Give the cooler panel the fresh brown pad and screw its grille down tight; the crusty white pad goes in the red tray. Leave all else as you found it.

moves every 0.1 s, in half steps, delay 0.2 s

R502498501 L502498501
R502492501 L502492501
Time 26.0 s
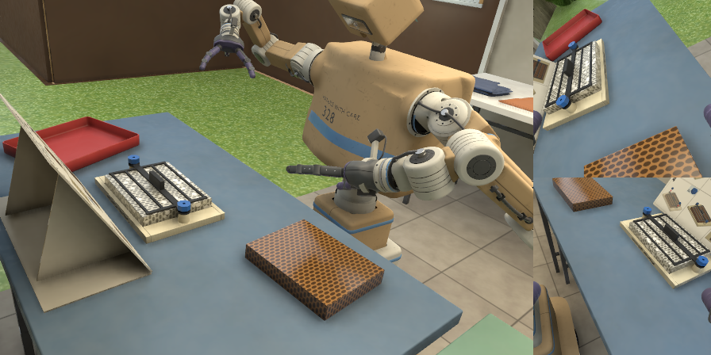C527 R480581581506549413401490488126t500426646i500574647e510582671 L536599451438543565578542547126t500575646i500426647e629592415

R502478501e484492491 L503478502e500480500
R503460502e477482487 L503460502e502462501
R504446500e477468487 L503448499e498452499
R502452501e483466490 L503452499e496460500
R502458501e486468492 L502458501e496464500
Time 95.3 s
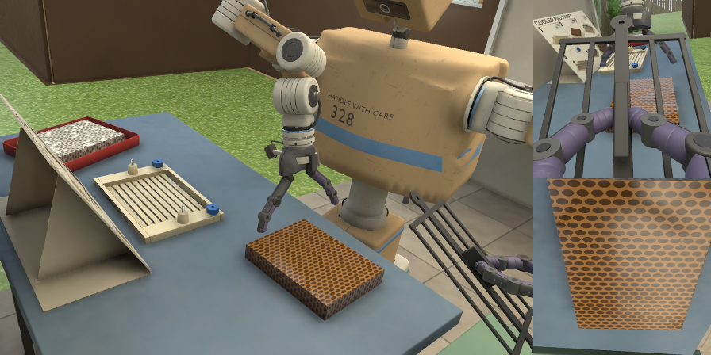C527 R530614434515597482576500565126t500402629i500597632e491531494 L591593379420515558559511580005t500511645i500489646e668560399

hold
hold
hold
hold
R505514503t500499499i500503499
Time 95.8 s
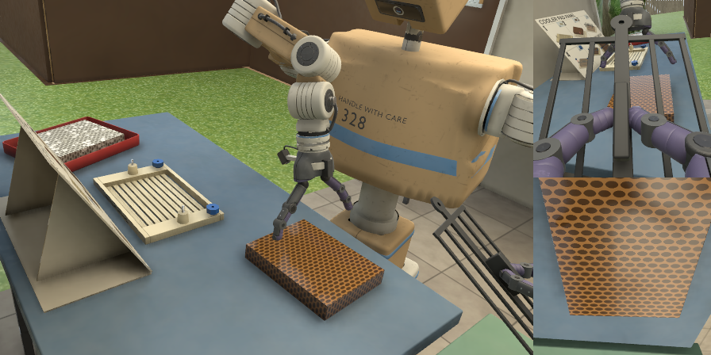C527 R535614431516597482576500565126t500402629i500597632e496531490 L596593377419515557559511580005t500511645i500489646e673560396

R505534503500498500500
R507556504
R510566503500498500500
R509572505500498500500i500499500
R504566505
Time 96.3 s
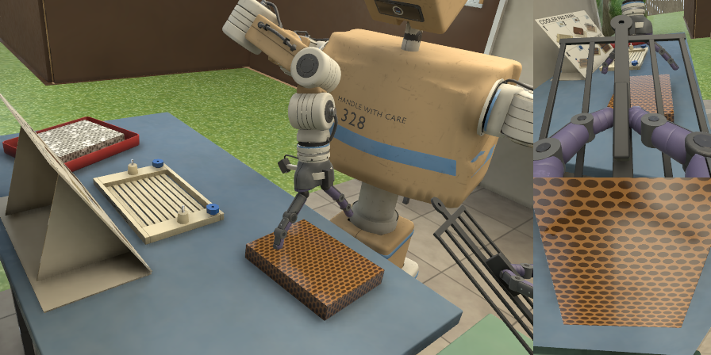C527 R536620431516597482575500566126t500401629i500600631e496535488 L596593376419515557559511580005t500511645i500489646e673560396

R501552503
R498536503
R500516504
hold
hold
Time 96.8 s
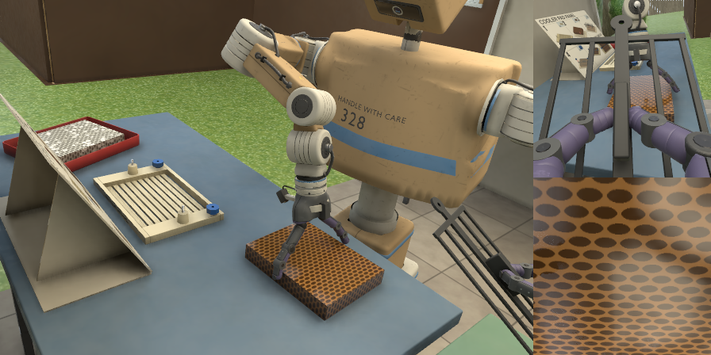C527 R537636431516597483574500567126t500401629i500599631e496545485 L596593376419515557559511580005t500511645i500489646e673560396

R499498502
hold
hold
hold
hold
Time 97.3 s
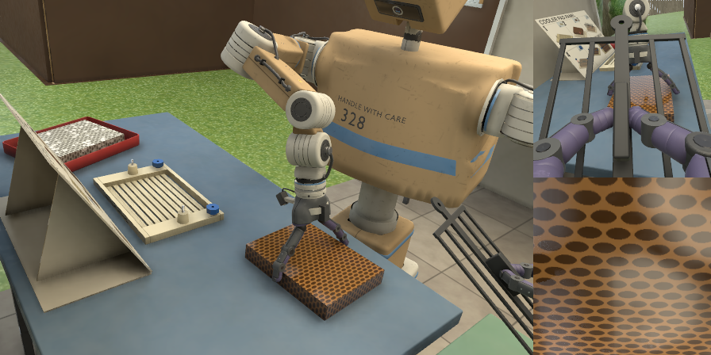C527 R537637431516597483574500567126t500401629i500599631e496546484 L596593376419515557559511580005t500511645i500489646e673560396

R501496503
hold
hold
R501498503
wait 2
Rt500512510i500487508
Rt500509506i500489508
Rt500505504i500496502
Rt500511506i500486508
Rt500525512i500461515
Rt500541515i500438516
R500498504i500438515
Rt500542514i500437513
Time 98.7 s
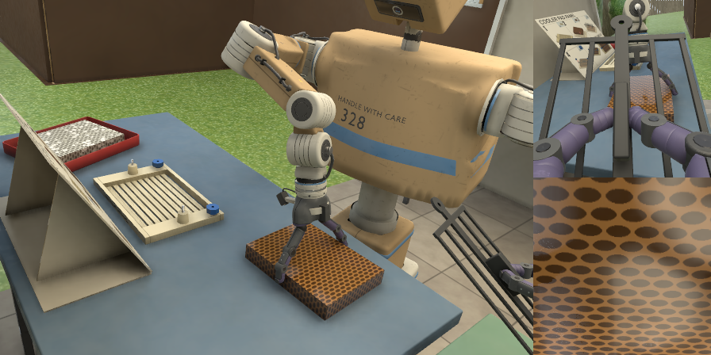C527 R537636431516597483575500567126t500408634i500593634e496546484 L596593376419515557559511580005t500511645i500489646e673560396

R500500504
Ri500437512
R499496506
R501486507
R500472504
R496456502
R481448501
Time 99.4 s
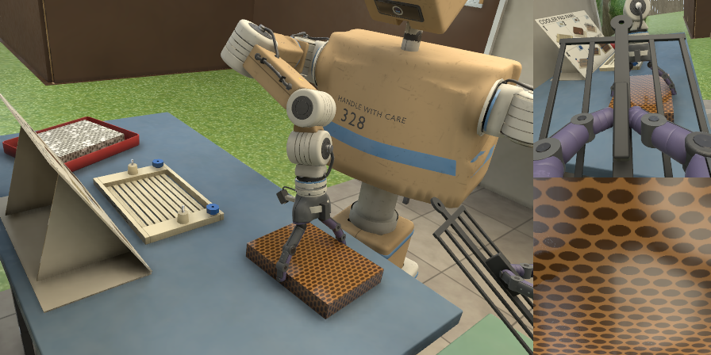C527 R537635432516597483574500567126t500411636i500590636e496544485 L596593376419515557559511580005t500511645i500489646e673560396

R457448499
R438450500
R427456500500502500500
R426460502e479474525
R436466503500502500500
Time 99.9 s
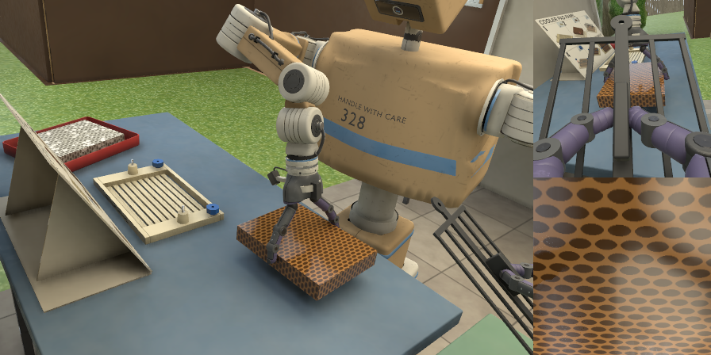C527 R530624431516597482574500567126t500411636i500590636e492538489 L596593376419515557559511580005t500511645i500489646e673560396

R451480505500502500500
R468498505
R482506504t500539512i500436512
R494504503
hold
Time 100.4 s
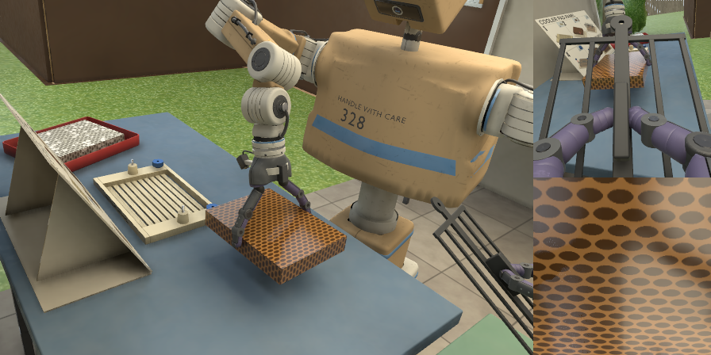C527 R514618431516597482575500566126t500411636i500590636e487534495 L596593376419515557559511580005t500511645i500489646e673560396

hold
hold
B500495500
B500485499
Rt500538512i500435511 B500473498
B501462498
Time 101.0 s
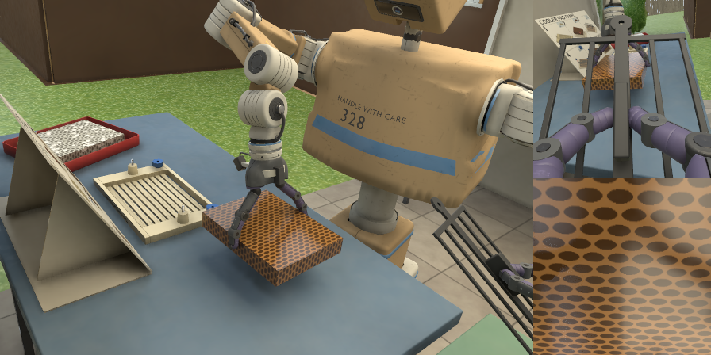C527 R513619431515597482576500566126t500411636i500590636e484534496 L596593377419514557559511580005t500511645i500489646e671560398

B501452497
B501443496
B501438496
B501433496
B501430495
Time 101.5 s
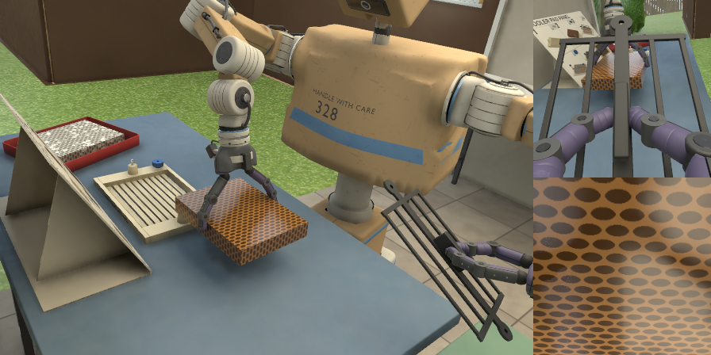C527 R496619444515597482576500565126t500410635i500588636e469534509 L578593390420515558560511579005t500511645i500489646e655560409

B501429495
B501432495
B501435495
B501440496
B501449497
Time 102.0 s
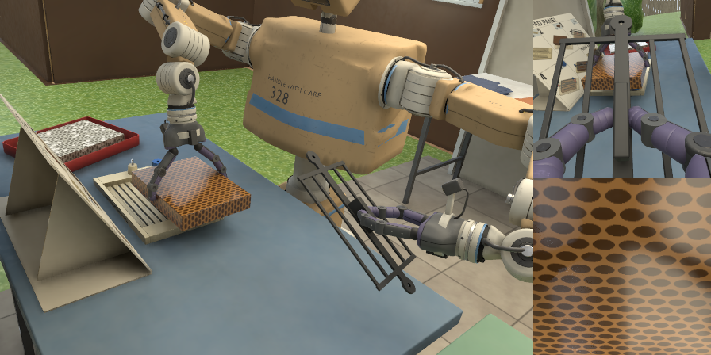C527 R465619470515597482577500563126t500410635i500588636e437534537 L546593414421515559561511578005t500511645i500489646e620560434

B501457497
B501467498
B500480499
hold
hold
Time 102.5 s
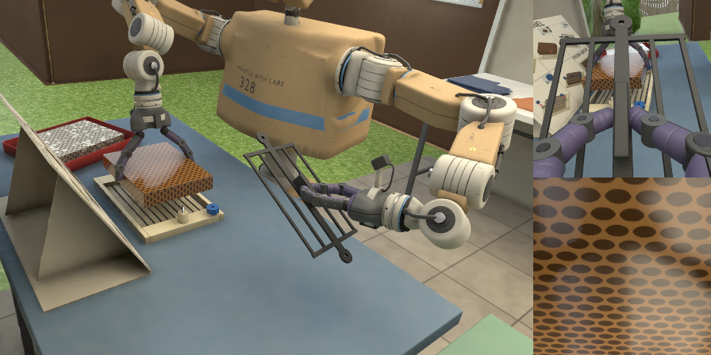C527 R447619485515597481578500563126t500410635i500588636e423534549 L528593428422515560562511578005t500511645i500489646e605560444

hold
hold
hold
hold
hold
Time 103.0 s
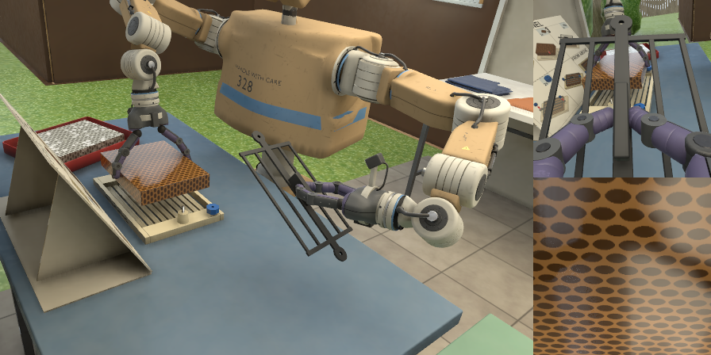C527 R446619486515597482578500563126t500410635i500588636e421534551 L527593429422514560562511578005t500511645i500489646e604560446

hold
R505506503497500498500
R508514502491502495500
R507522504487502490500
R502524505485502487500
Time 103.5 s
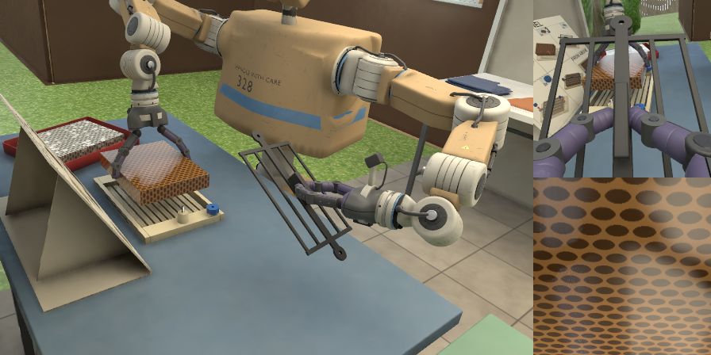C527 R447619486515597481578500563126t500410635i500588636e421535551 L527593429422515560562511578005t500511645i500489646e604560446

R499528506487500490500
R497528505491500492500
R499524506
R499516506
R494510510
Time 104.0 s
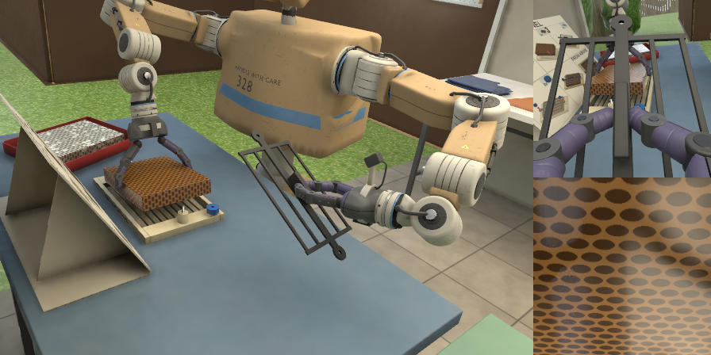C527 R447627486523593471579500562126t500409635i500588636e413542556 L527593429422515560562511578005t500511645i500489646e604560446

R491506511
R494508510504500505500
R500512504509500508500
R503512499513500510500
R504514498513500510500
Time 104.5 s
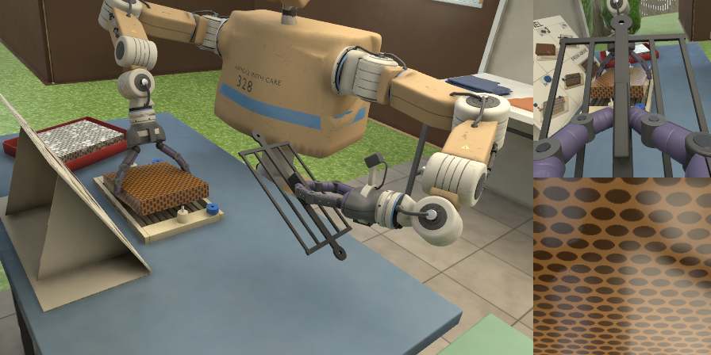C527 R446630487522593471579500562126t500409635i500588636e412544556 L527593429422515560562511578005t500511645i500489646e604560446

R504512498510500510500
R504510500508500509500
R504504500
hold
hold
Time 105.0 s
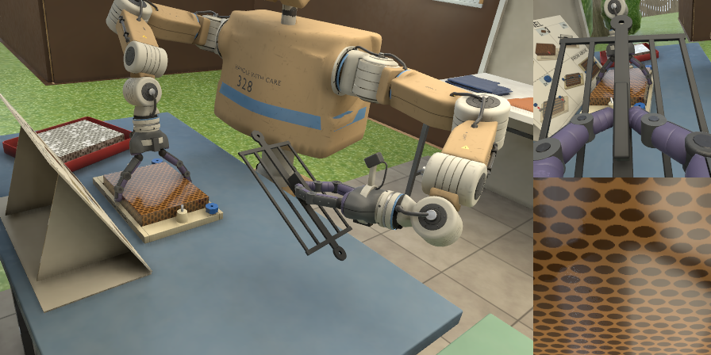C527 R447634487515597481579500562126t500409635i500588636e420544549 L527593429422515560562511578005t500511645i500489646e604560446

R499500502t500529512i500452513
Rt500509505i500484508
Rt500499499i500501500
Rt500497498i500503499
R501498503t500496496i500504498
R500494504500500500500t500494494i500507496
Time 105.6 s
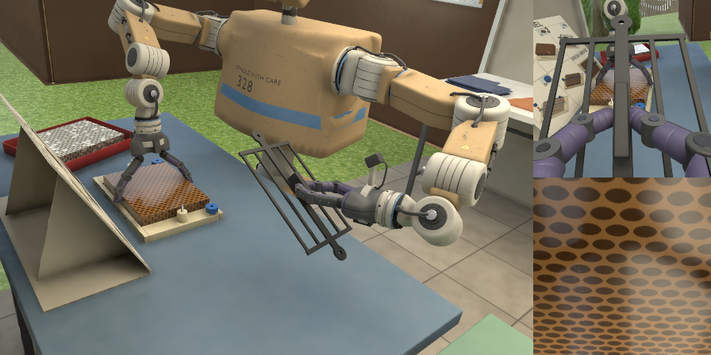C527 R447635486514597482579500562126t500407633i500592634e420545548 L527593429422515560562511578005t500511645i500489646e604560446

R500484504t500494495i500508496
R501468503t500496497i500506496
R501450503t500499500i500501500
R500436504t500501501i500498501
R497418510
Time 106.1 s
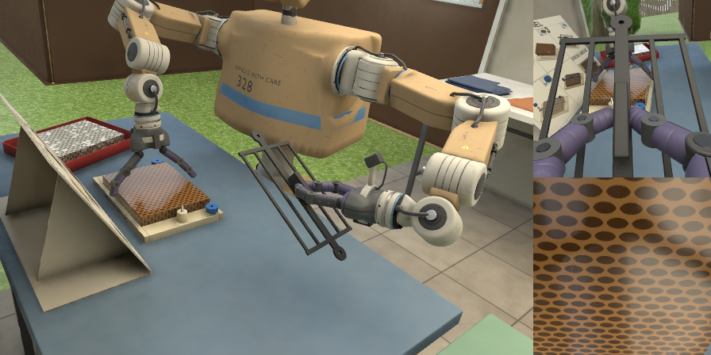C527 R447631486514597482579500562126t500400627i500601629e420543548 L527593429422515560562511578005t500511645i500489646e604560446

R491408520 L497496505
R473416544507500504500e499440534 L488498514498500499500
R453434570511500509500e494442543 L476502523496502495500
R438460589515500511500 L461506533495502493500
R434482596515500511500 L447506541492502491500
